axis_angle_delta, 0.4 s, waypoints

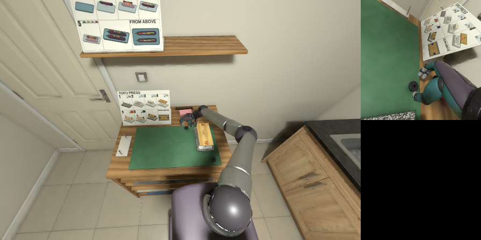R 676 65 60, 0 0 -100, 40 92 0, 46, tips 15 16 124, 23 77 125, 7 77 125, -10 40 66, -22 39 59. Base. Camera 20 149 934, 63 -3 -77, -5 -100 0

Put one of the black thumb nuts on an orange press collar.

position: -0.1 -0.3 -3.3; rotation: 0.34 0.90 -0.27 0.1; gripper: 4.6; thumb: 0.0 0.0 0.0; index: 0.0 0.0 0.0; middle: 0.0 0.0 0.0; ring: 0.0 0.0 0.0; little: 0.0 0.0 0.0
